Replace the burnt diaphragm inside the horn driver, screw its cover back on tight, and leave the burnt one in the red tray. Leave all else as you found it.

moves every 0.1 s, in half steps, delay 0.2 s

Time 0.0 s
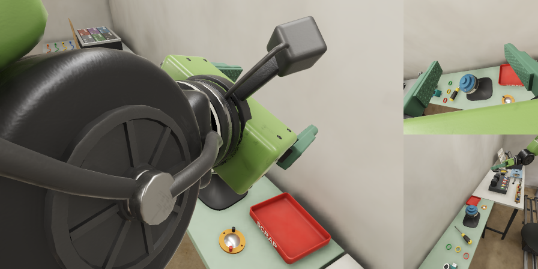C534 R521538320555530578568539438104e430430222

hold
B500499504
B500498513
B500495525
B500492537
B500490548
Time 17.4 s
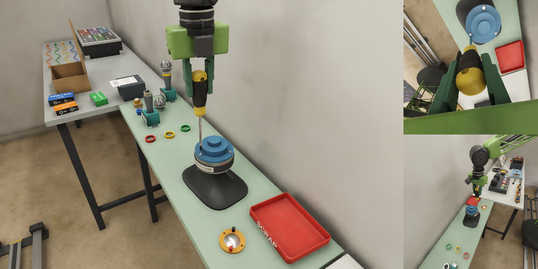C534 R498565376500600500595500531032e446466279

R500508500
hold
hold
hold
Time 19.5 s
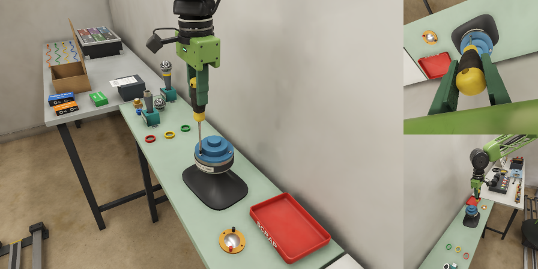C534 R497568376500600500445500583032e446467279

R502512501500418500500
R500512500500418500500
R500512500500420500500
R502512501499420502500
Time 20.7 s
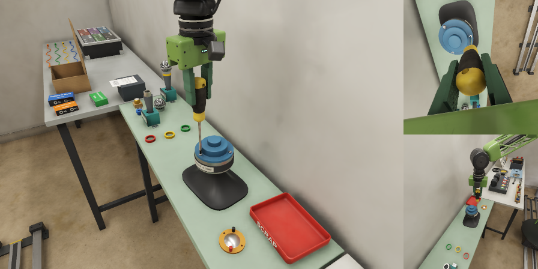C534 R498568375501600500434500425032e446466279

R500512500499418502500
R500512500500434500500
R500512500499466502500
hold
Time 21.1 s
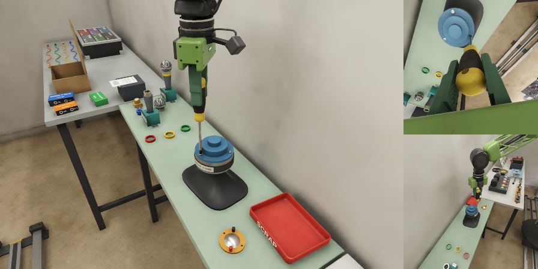C534 R498568375500600500488500401032e446466279

hold
hold
R500500500
R498490499499506502500
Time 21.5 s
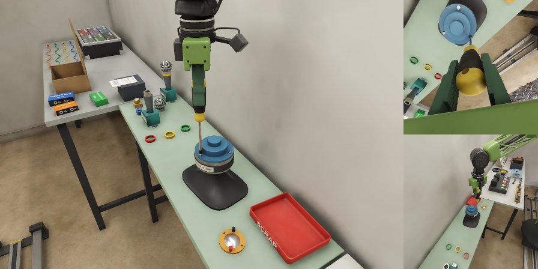C534 R498568375500600500496500400032e447466279

R498488499500534500500
R498490499500564500500
R500498500498576499500
R498500499498578499500
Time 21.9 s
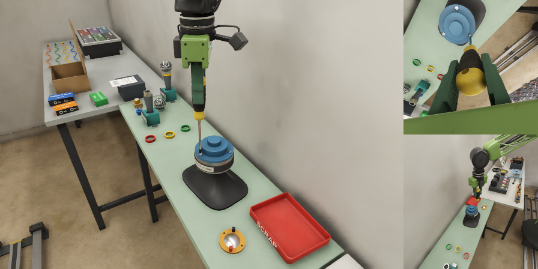C534 R498566375500600500478500402032e446466278

R497500501500578500500
R500500500500578500500
R500500500500578500500
R497500501500578500500
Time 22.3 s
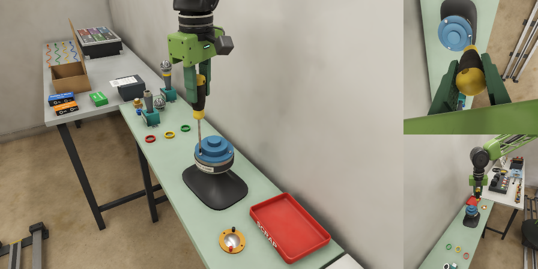C534 R498566375500600500427500432032e446466279

R497500501500578500500
R500500500500578500500
R500500500500578500500
R499500502500578500500
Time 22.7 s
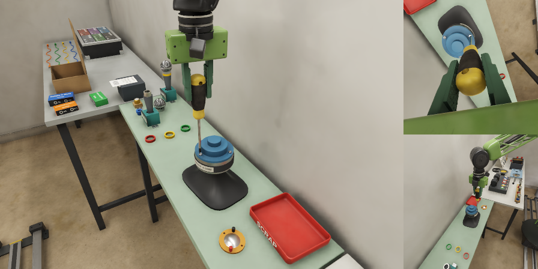C534 R497566375500600500401500485032e446466279

R499500502500578500500
R500500500500580500500
R500498500500580500500
R499498502500578500500
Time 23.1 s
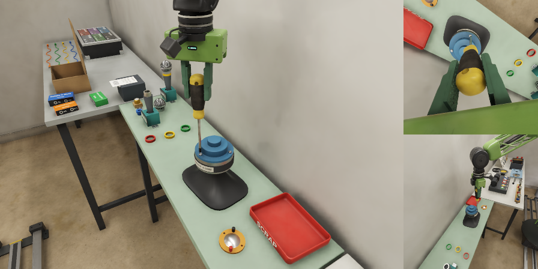C534 R497566375500600500410500544032e446466279

R501500503500578500500
R502500501500578500500
R500500500500578500500
R500500500500578500500
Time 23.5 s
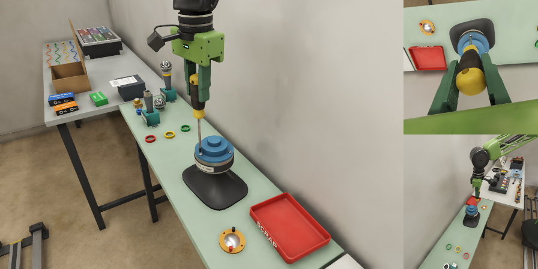C534 R497566376500600500451500587032e446466279

R502500501498578499500
R502500501498578499500
R500500500501580498500
R500500500501580498500
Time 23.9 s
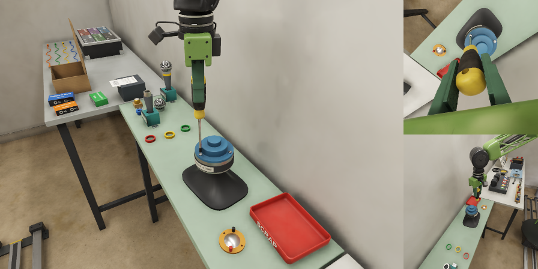C534 R498566376500600499509501600032e446467279

R502500501500578500500
R502500501500578500500
R501500498500578500500
R501498498500578500500
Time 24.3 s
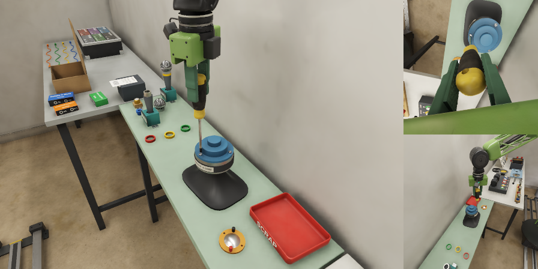C534 R498566376500600500564500577032e446467279

R502500501500578500500
R500500500500578500500
R500500500500576500500
R501508498500552500500
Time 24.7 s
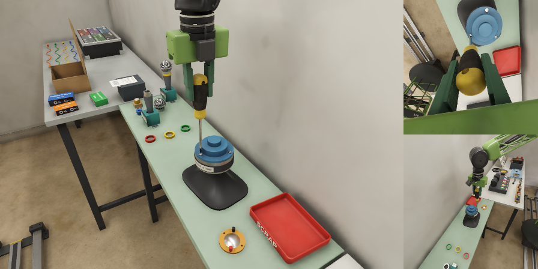C534 R498566376500600500596500527032e446467279

R501516498
R500514500500476500500
R499508502500440500500
R499508502498424499500
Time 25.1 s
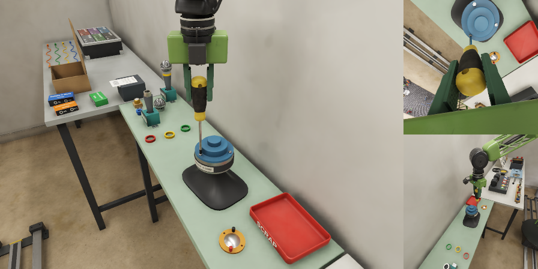C534 R498568376500600500600500499032e447467279

R499508502498420499500
R500508500500420500500
R500508500500420500500
R500508500500420500500
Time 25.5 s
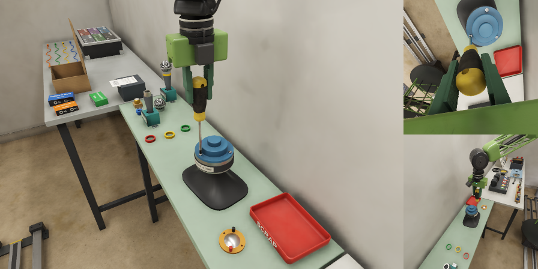C534 R498568376500600500585500553032e446467279

R499508502500418500500
R499508502500418500500
R499508502500420500500
R500508500500420500500
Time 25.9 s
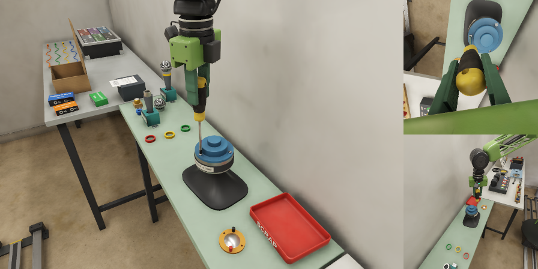C534 R498568376500600500540500592032e446467279

R500508500499418502500
R500508500499418502500
R500508500500420500500
R498508499500420500500
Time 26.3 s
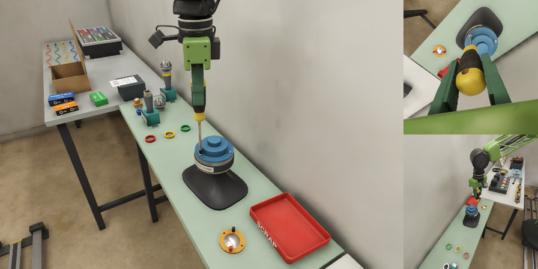C534 R498568376500600500481500598032e446467279

R500508500499420502500
R500508500499420502500
R500508500499418502500
R498508499500418500500
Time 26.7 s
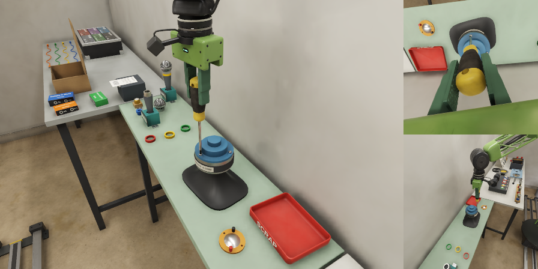C534 R498568375500600500429500570032e446466279

R500508500499420502500
R501508498499420502500
R501508498499418502500
R499508497500418500500
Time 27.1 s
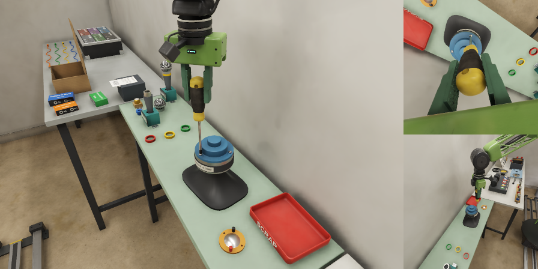C534 R498568375500600500402500517032e446466279

R500508500497420501500
R500508500497420501500
R500508500497420501500
R501508498499420502500
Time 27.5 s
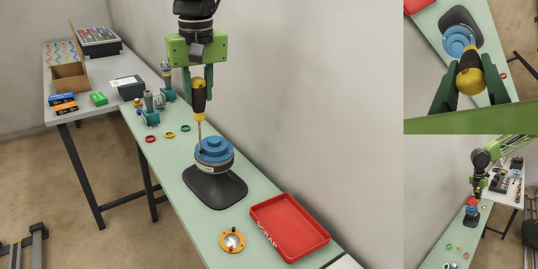C534 R498567375500600500409500458032e446466279

R501508498499418502500
R500508500497418501500
R500508500498420499500
R502508501497420501500
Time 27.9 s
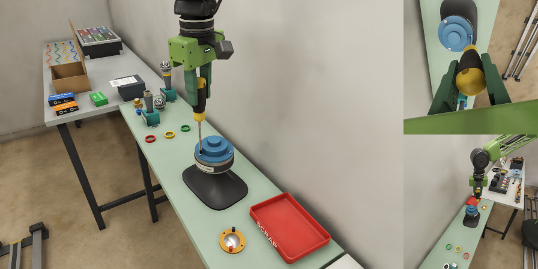C534 R498567375500600501449501414032e446466279

R502508501499440502500
R500508500497472501500
hold
hold
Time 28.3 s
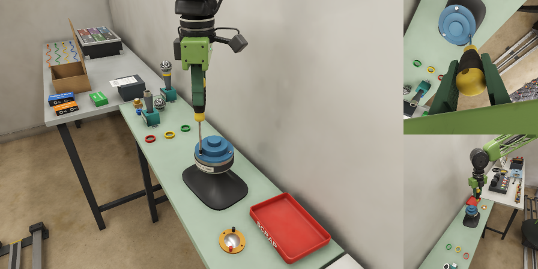C534 R498567375500600500495500400032e447466279

R500506500
R500498500
R500490500500504500500
R498488499500532500500
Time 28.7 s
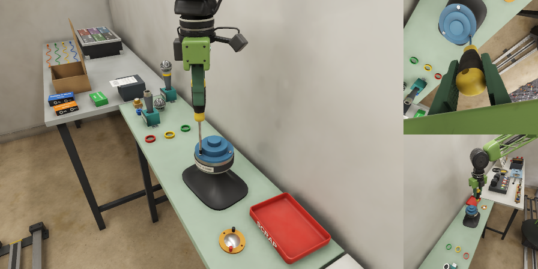C534 R498567375500600500496500400032e446466279

R498492499500564500500
R500500500500576500500
R498500499500578500500
R498498499500578500500
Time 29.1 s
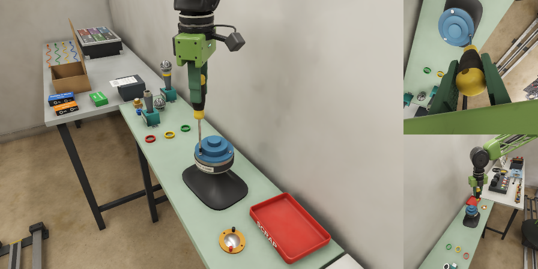C534 R498566375500600500457500410032e446466278

R499498502500578500500
R499500502500578500500
R499500502500578500500
R500500500500578500500
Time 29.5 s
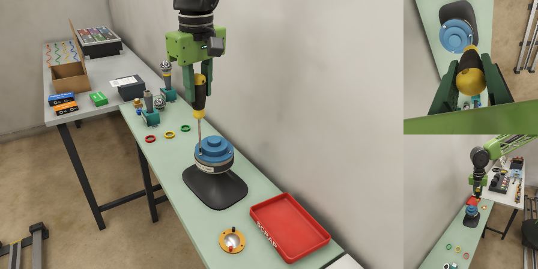C534 R498566375500600500414500450032e446466278

R500500500500578500500
R500500500500580500500
R499500502500580500500
R499500502500578500500
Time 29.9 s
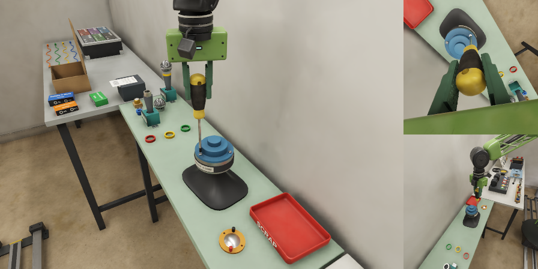C534 R498566375500600500400500508032e446466279

R499500502500578500500
R500498500500578500500
R500500500500578500500
R500500500500578500500
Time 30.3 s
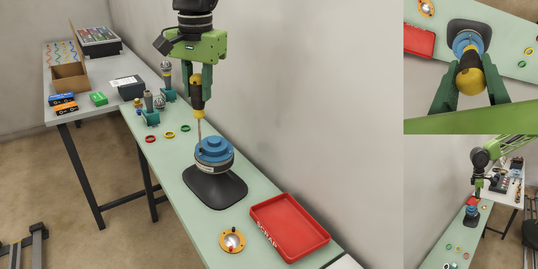C534 R497566376500600500422500563032e446466279

R502500501500578500500
R502500501500578500500
R502500501500580500500
R500500500500580500500
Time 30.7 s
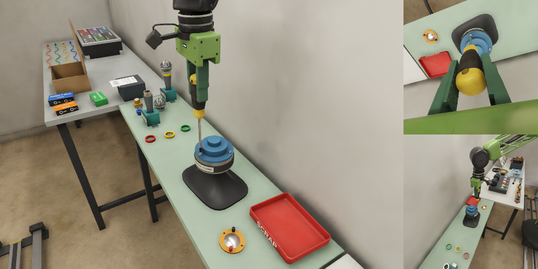C534 R498566376500600500471500596032e446466279

R500500500500578500500
R500500500500578500500
R502500501500578500500
R502498501500578500500
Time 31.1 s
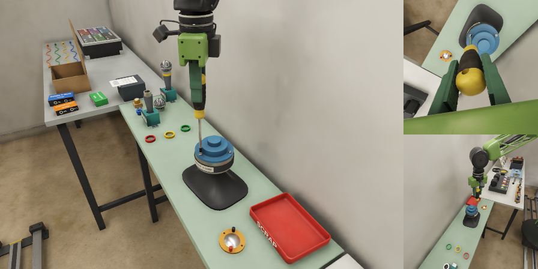C534 R498566376500600500531500595032e446466279

R500500500500578500500
R501500498500578500500
R501500498500578500500
R501500498500578500500
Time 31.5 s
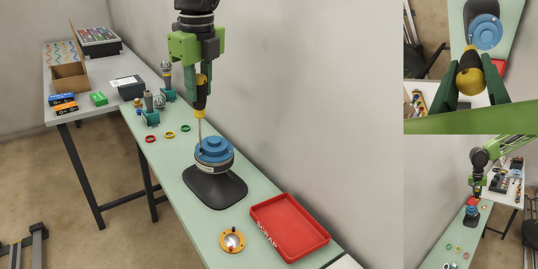C534 R498566376500600500580500561032e446467279

R500498500500580500500
R500500500500578500500
R500508500498550499500
R500516500
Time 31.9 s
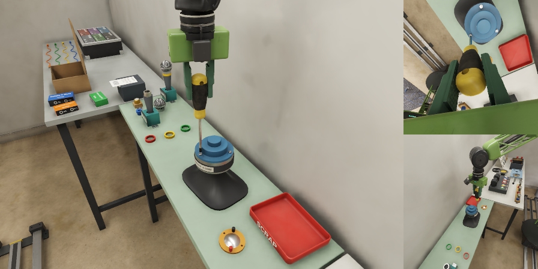C534 R498566376500600500600500505032e447466279

R500514500500476500500
R500508500500442500500
R502508501500424500500
R501508503500420500500
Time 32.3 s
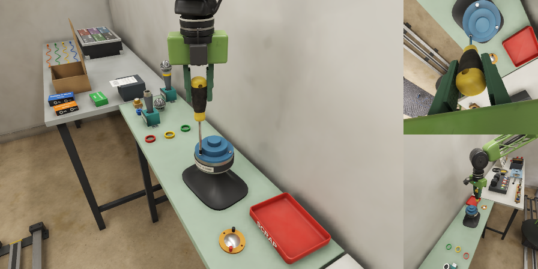C534 R498567376500600500598500518032e447467279

R500508500500420500500
R499508502500420500500
R499508502500420500500
R499508502500418500500
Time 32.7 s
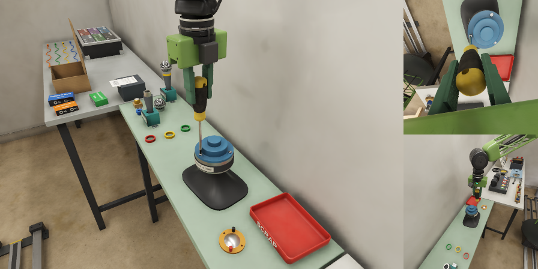C534 R498567376500600500571500570032e447467280

R500508500500418500500
R500508500500420500500
R500508500500420500500
R500508500500420500500
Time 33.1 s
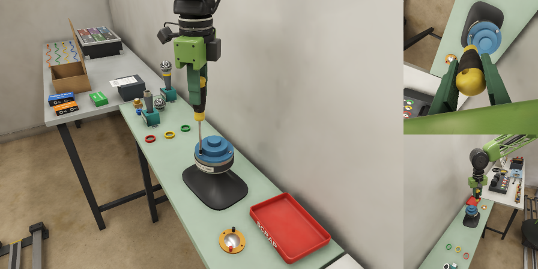C534 R498567376500600500519500598032e446467280

R500508500499420502500
R500508500499418502500
R498508499500418500500
R498508499500420500500
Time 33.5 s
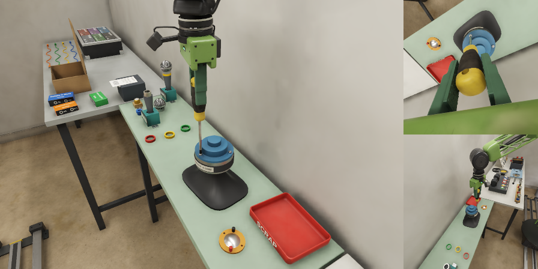C534 R498567376500600500459500591032e446467279

R500508500499420502500
R500508500499420502500
R500508500499418502500
R500508500499418502500
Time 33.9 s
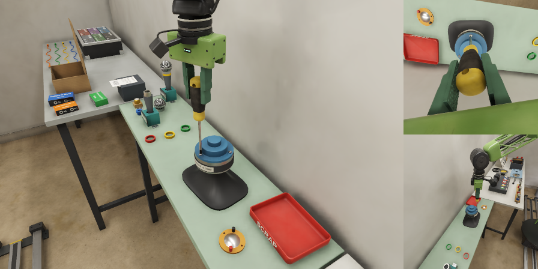C534 R498567375501600500415501553032e446466279

R501508498499420502500
R499508497499420502500
R500508500499420502500
R500508500497420501500
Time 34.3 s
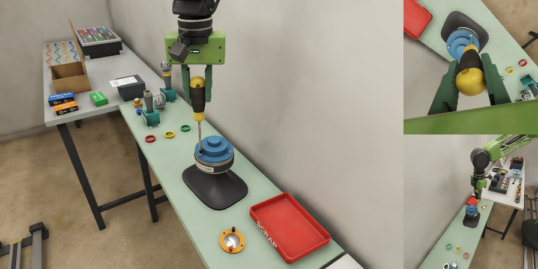C534 R498567375501600501400501495032e446466279

R500508500499418502500
R501508498499418502500
R501508498499420502500
R500508500497420501500
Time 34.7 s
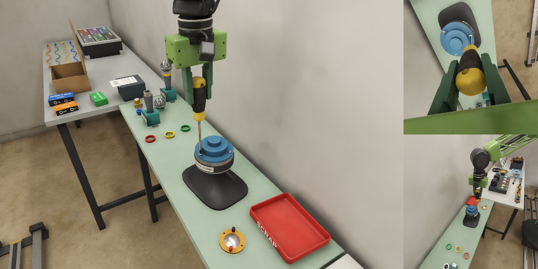C534 R498567375500600501421501439032e446466279

R500508500497420501500
R501508498497420501500
R501508498499418502500
R501508498497440501500
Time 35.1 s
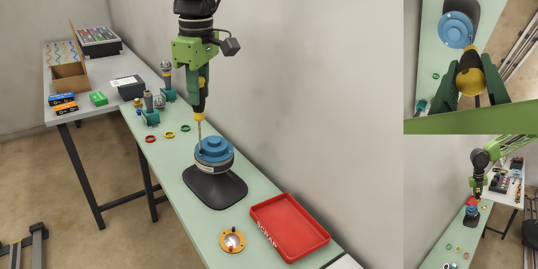C534 R498567375500600501469501405032e446466279

R500508500498472499500
hold
hold
hold
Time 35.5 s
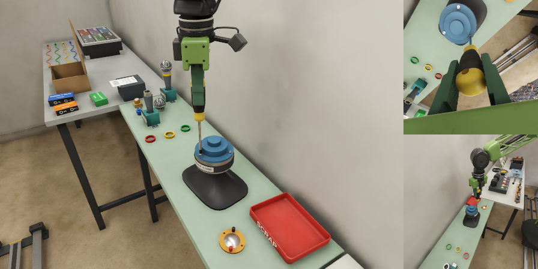C534 R498567375500600501496501400032e446466279

R500498500
R500490500497506501500
R500488500499534502500
R500494500500562500500
R500498500500576500500
